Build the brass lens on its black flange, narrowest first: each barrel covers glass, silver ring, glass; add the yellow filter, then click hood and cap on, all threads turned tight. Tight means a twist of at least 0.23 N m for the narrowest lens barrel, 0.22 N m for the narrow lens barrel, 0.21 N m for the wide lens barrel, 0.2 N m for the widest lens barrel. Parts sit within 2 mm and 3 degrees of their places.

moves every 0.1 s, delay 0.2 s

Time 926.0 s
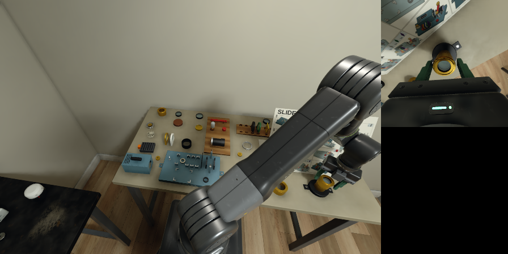C545 R645675338500600500580501440062e583548325

R499499499500448500500
R499499500500448500500
R499499500500447500500
R499499499500447500500
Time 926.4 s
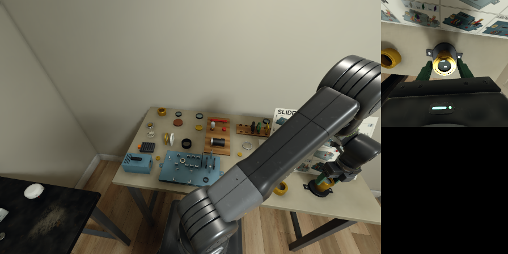C545 R645675338499600500599501515061e583548325

R499499499500447500500
R499499499500447500500
R499499500500448500500
R499499500500448500500
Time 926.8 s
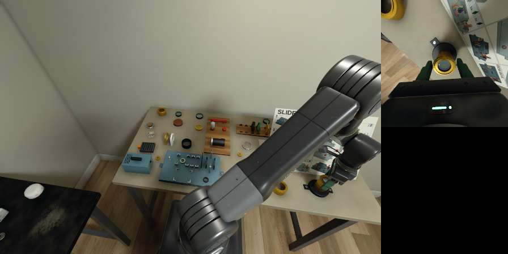C545 R645674338499600500557501582061e583548325

R499499499500447499500
R499500499500447499500
R499499500500448500500
R499499500500448500500
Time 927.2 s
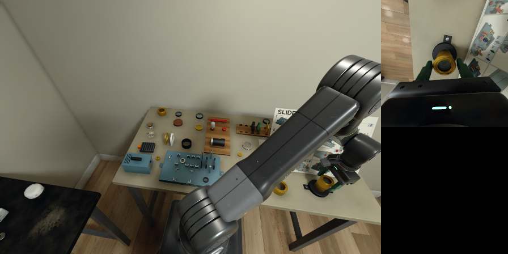C545 R645674338500600500479500598061e583548325

R499499499500447500500
R499499499500447500500
R499499500500448499500
R499499500500448499500
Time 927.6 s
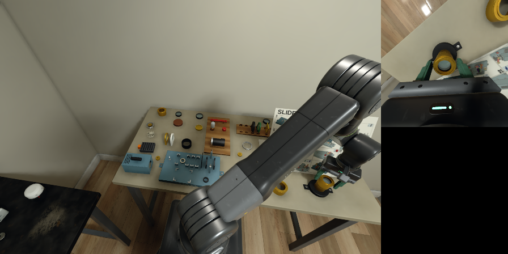C545 R645674338500600500415500552061e583548325

R499499499499447500500
R499500499499447500500
R499500500500448500500
R499499500500448500500
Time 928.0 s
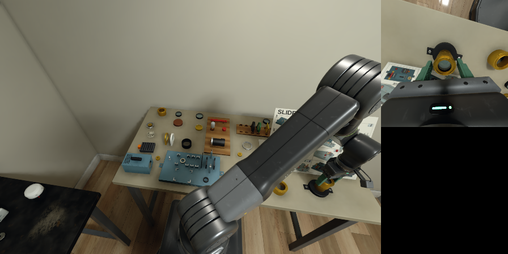C545 R645674338500600500403500474061e583548325

R499499499500447500500
R499499499500447500500
R499499499501449500500
R499499500501454500500
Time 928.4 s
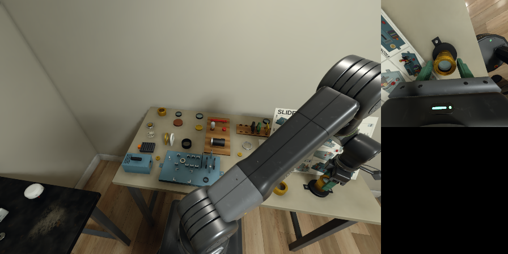C545 R645675339500600500452500412061e583548325

R499499500500462499460
R499499500500478499460
R499499499500496500460
R499499499500515500500
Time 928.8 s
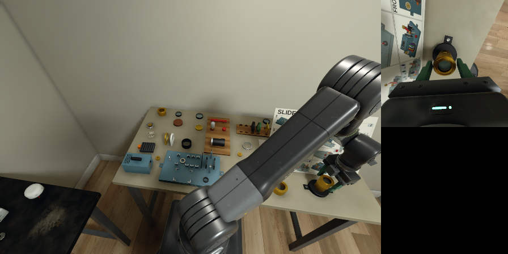C545 R645675339500600501520501402061e583548325

R499499499500531500460
R499499499500543500490
R499499500500550500490
R499499500500552500490
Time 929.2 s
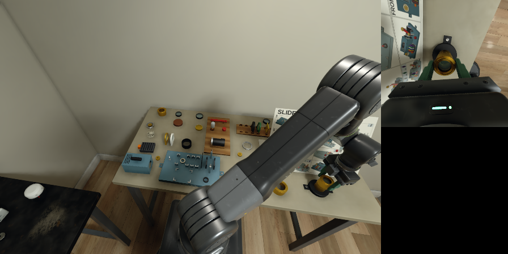C545 R645675339500600500502500400053e583548324

R499499500500552500500
R499499500500553500500
R499499500501553500500
R499499500501553500500
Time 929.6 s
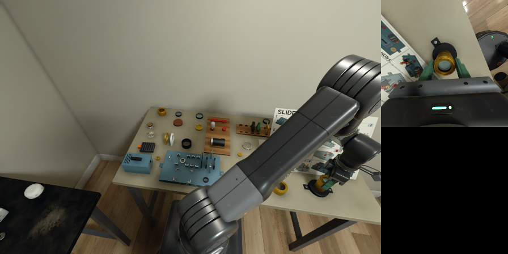C545 R645675339500600500431500428053e583548325

R499499500500553500500
R499499500500553500500
R499499500500553500500
R499499500500553500500
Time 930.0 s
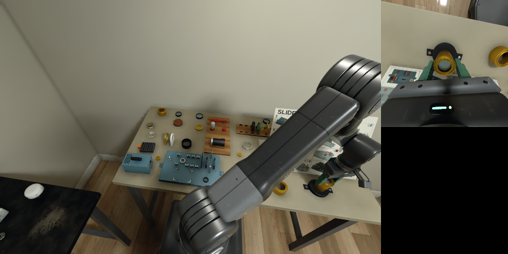C545 R645675339500600500400500501053e583548325

R499499500500552500500
R500499500500552500500
R500499500500553500500
R500499500500553500500
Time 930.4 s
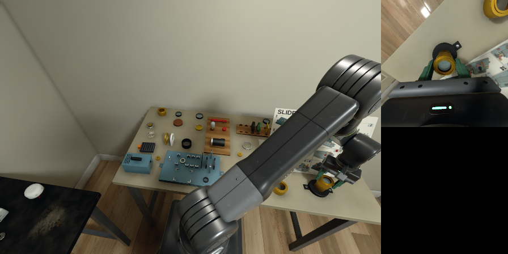C545 R645675339500600499432501573053e583548325

R500499499500553499500
R500499499500553499500
R500499499500553500500
R499499499501553500500
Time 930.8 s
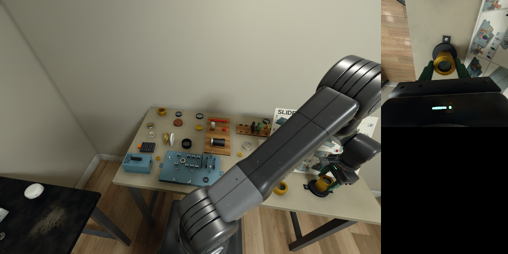C545 R645675338500600499507501600053e583548325

R499499499500553500500
R499499499500553500500
R499499499500552499500
R499499499500552500500
